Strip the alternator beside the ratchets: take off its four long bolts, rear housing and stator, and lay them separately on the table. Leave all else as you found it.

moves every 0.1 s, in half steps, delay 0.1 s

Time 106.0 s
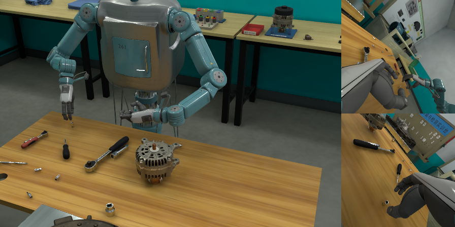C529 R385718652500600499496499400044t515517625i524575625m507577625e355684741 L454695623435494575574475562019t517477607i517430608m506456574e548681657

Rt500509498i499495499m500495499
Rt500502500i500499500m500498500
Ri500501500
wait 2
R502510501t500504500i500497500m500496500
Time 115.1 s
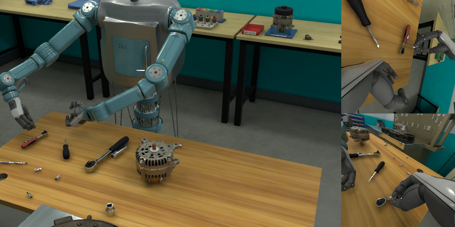C529 R348719630544588516511512401002t514538624i524555625m506555626e350668710 L385712649441488580542411518019t517477607i517430608m506456574e486670645

R522508510
R533512515
R535514516
R529514513
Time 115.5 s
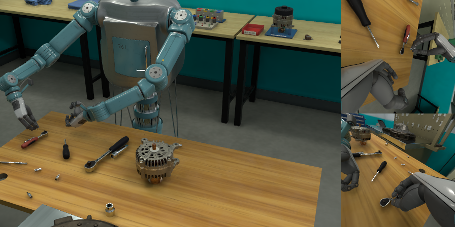C529 R352721632544588516511512401002t514538624i524555625m506555626e350670714 L385712649441488580542411518019t517477607i517430608m506456574e486670645

R519512506
R508508501t502511496
hold
hold
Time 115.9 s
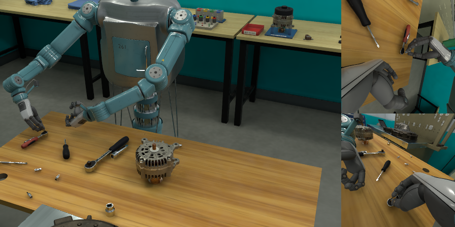C529 R356723634544588516511512401002t515538624i524555625m506555626e351673717 L385712649441488580542411518019t517477607i517430608m506456574e486670645

Rt502507498i499495498m500496498
hold
R500502500
R500506500
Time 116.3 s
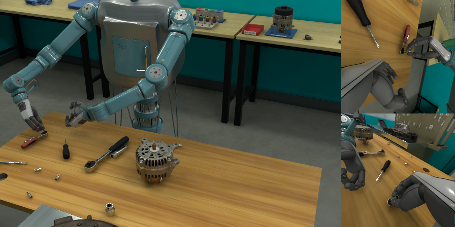C529 R356724634544588516511512401002t516538624i524556625m507554625e351673717 L385712649441488580542411518019t517477607i517430608m506456574e486670645

R500506500
R500506500
R499506502
hold
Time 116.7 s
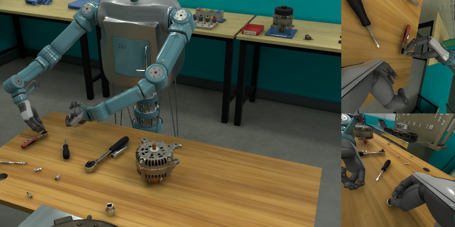C529 R356725634544588516511512401002t516538624i524555625m507554625e351673717 L385712649441488580542411518019t517477607i517430608m506456574e486670645

R500504500
R500506500
R500500500
Rt500510497i498494498m499496498
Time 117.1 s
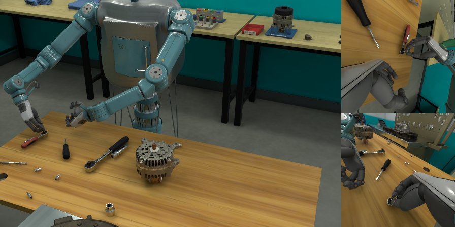C529 R356725634544588516511512401002t516538624i524555625m507554625e352673717 L385712649441488580542411518019t517477607i517430608m506456574e486670645

hold
hold
Rt501509497i499494498
hold
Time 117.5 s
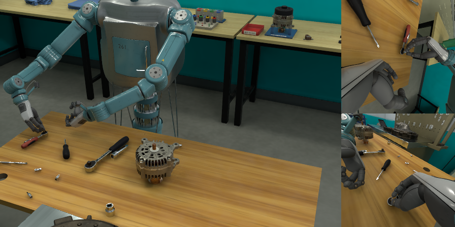C529 R356725634544588516511512401002t515538624i524555625m506554625e351673717 L385712649441488580542411518019t517477607i517430608m506456574e486670645

Rt501508497
hold
R501500498502500501500t501508498
R503498499
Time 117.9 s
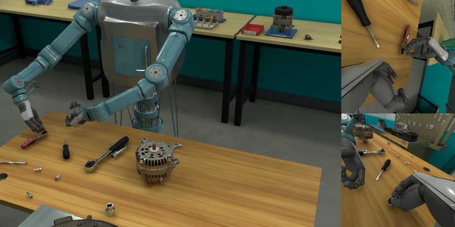C529 R356725634544588516511512401002t515538624i524555625m506554625e351673717 L385712649441488580542411518019t517477607i517430608m506456574e486670645

Rm500496499
R504500502
hold
hold
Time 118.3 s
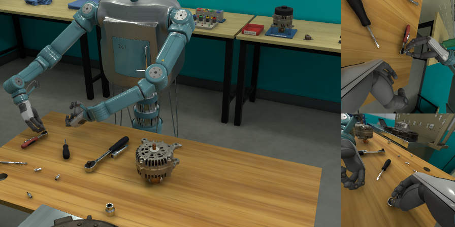C529 R356725634544588517511513401002t515538624i524555625m506554626e351673717 L385712649441488580542411518019t517477607i517430608m506456574e486670645

R502500501
R505500502498500505500
R507498503495500515500
R508498501493500521500
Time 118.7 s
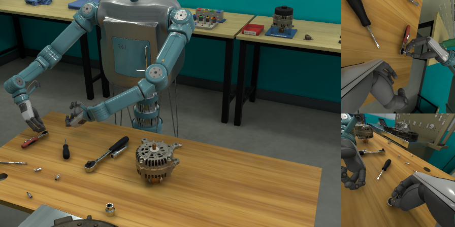C529 R357725634543589516511513401002t515538624i524555625m506554626e351674718 L385712648441488580542411518019t517477607i517430608m506456574e486670645

R508498501492500523500
R507498503491500520500
R507498503492500518500
R505500502494500513500
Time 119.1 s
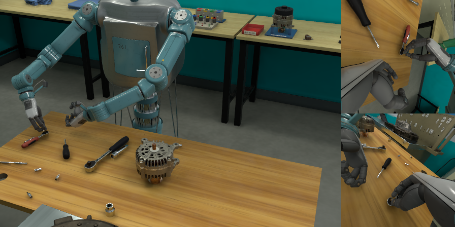C529 R358724634528595511509509401002t515538624i524555625m506554626e350675723 L385712649441488580542411518019t517477607i517430608m506456574e486670645

hold
hold
R500500500
hold
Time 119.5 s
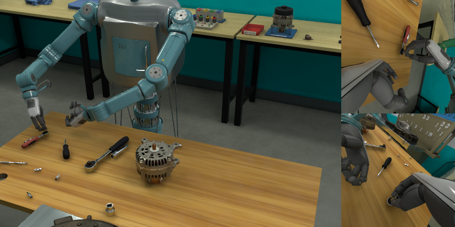C529 R358724634523597508509506401002t515538624i524555625m506554626e350675725 L385712649441488580542411518019t517477607i517430608m506456574e486670645

R502502501499498502500
hold
R502502501499496502500
Rt502510496m500496497
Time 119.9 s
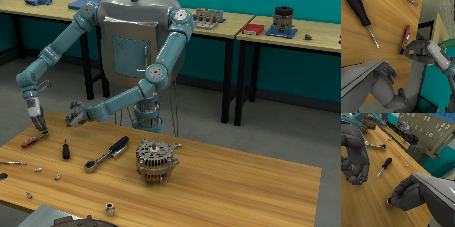C529 R359724634522597508510506401002t515538624i524555625m506554626e350675726 L385712649441488580542411518019t517477607i517430608m506456574e486670645

R500502500500496500500t502511496i498494498m500495497
R500502500500496500500t502512495i498493497
R502500501499496502500t501512496
hold
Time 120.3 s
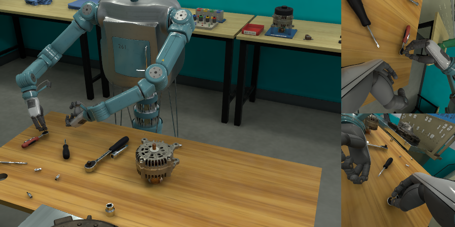C529 R359724634521597508512506401002t515538624i524555625m506554625e349675725 L385712649441488580542411518019t517477607i517430608m506456574e486670645

R502502501497498501500t501509497i498494498
R500502500497496501500t501508498i499495499m500496499
hold
R503502499500496500500
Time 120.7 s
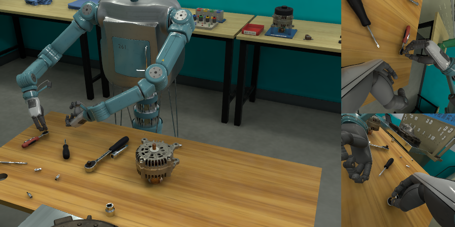C529 R359725634520598507515504401002t515538624i524555625m506554625e349675726 L385712649441488580542411518019t517477607i517430608m506456574e486670645

hold
R502500501499496502500
Rt501510496i498494497
R502502501497496501500t501512496i498493497m500495497
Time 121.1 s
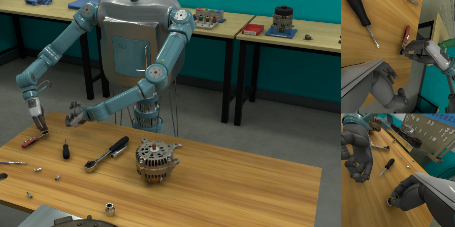C529 R359724634519598508517504402002t515538624i524555626m506554626e349675725 L385712649441488580542411518019t517477607i517430608m506456574e486670645

hold
R500502500500496500500t501511496
R500502500500496500500
R503500499499496502500
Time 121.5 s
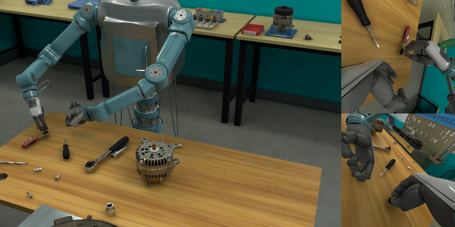C529 R359725634518598507519503402002t515538624i524555625m506554625e349675725 L385712649441488580542411518019t517477607i517430608m506456574e486670645

Rt500508498i498494498m500497499
R502500501499498502500
R502502501497496501500
hold
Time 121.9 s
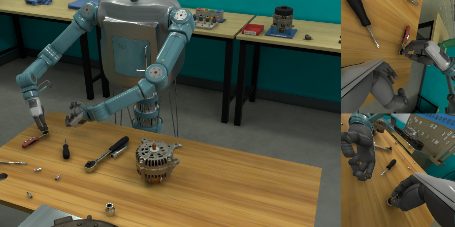C529 R359725634517598507521503402002t516538624i524555625m506554625e349675725 L385712649441488580542411518019t517477607i517430608m506456574e486670645

R500502500500496500500
R500502500500496500500t500510496m500496498
R502502501499496502500t500512496i498492497
R502502501499496502500m500495498
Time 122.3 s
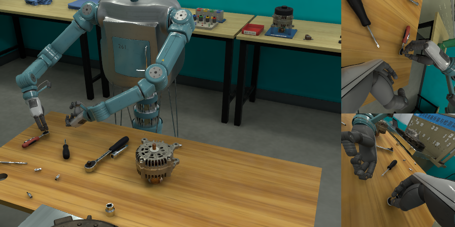C529 R359725634517598506524502403002t516538624i524556625m506554625e349675725 L385712649441488580542411518019t517477607i517430608m506456574e486670645

hold
R502500501500496500500
Rt500512496
R502502501499496502500
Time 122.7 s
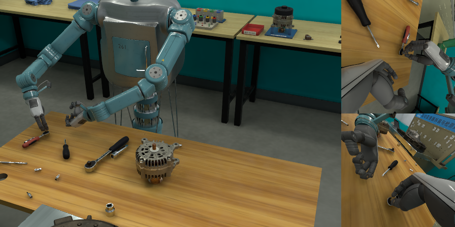C529 R360725635516599506527502404002t516538624i524556625m506554626e349675725 L385712649441488580542411518019t517477607i517430608m506456574e486670645

R500502500497496501500
hold
R500502500500498500500
hold
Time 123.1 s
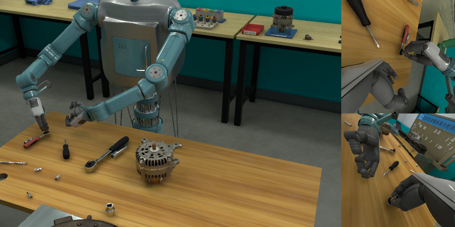C529 R360725635515599505529501404002t516538624i524555625m506554626e349675725 L385712649441488580542411518019t517477607i517430608m506456574e486670645

R503500499499498502500
hold
R500502500
hold
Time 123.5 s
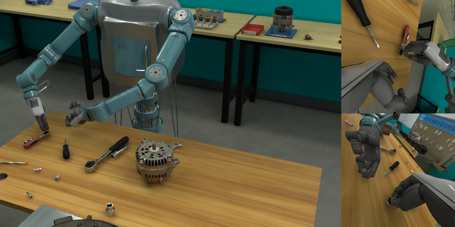C529 R360725635514599505530501405002t516538624i524556625m506554626e349675725 L385712649441488580542411518019t517477607i517430608m506456574e486670645

hold
R502502501498498504500
R504502502497500507500
R504502502499502508500
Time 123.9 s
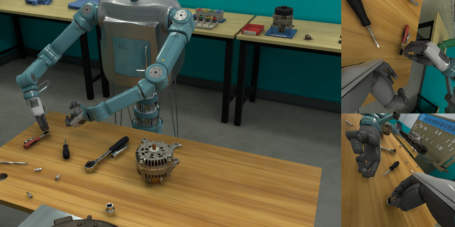C529 R360725635513599505530501405002t516538624i524555625m506554626e349675726 L385712649441488580542411518019t517477607i517430608m506456574e486670645

R504502502499504508500
R504502502498504510500
R504502502496504509500
R504502502497504507500
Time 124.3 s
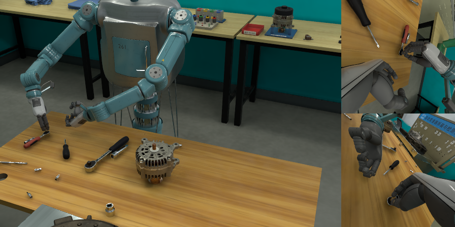C529 R360725635506600503528501404002t516538624i524555625m506554626e349675727 L385712649441488580542411518019t517477607i517430608m506456574e486670645

R502502501497506507500
R502502501498506505500
R502502501498504504500
R500502500499504502500
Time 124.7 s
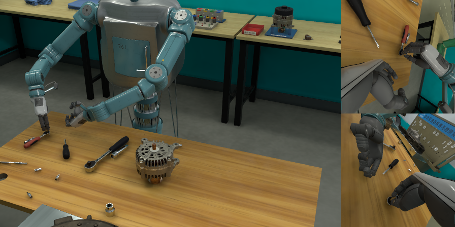C529 R361725635501600500524500403002t515538624i524555625m507554626e349676729 L385712649441488580542411518019t517477607i517430608m506456574e486670645

R500502500
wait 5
R500504500
hold
R500502500
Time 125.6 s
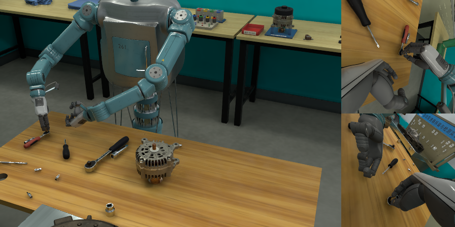C529 R361725635500600500523500403002t515538624i524555625m507554626e349677730 L385712649441488580542411518019t517477607i517430608m506456574e486670645

hold
hold
L511494496
L524488491
L543478482
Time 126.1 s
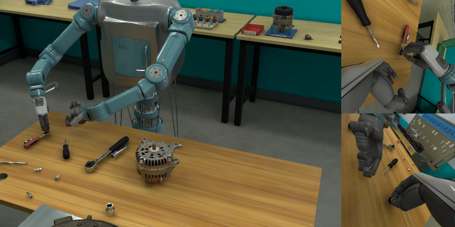C529 R361725635500600500523500403002t515538624i524555625m507554626e349677730 L385712648441489580542411518019t517477607i517430608m506456574e487671644

L560470474
R502502501 L576462466
R503502503 L586456464
R507502508 L590450466501500503500e597474469
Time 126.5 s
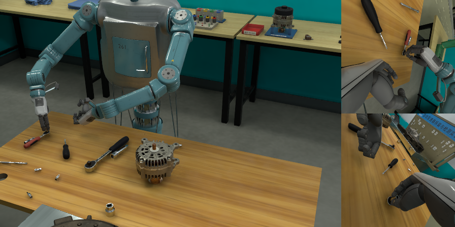C529 R361725635500600500523500403002t515538624i524555625m507554626e349677730 L397706643441489580542411519019t517477607i517430608m506456574e501669638

R510502511 L588444470499498506500
R513502515 L585438477500498511500
R514502517 L580430483500496515500
R514500517 L575424490500494520500
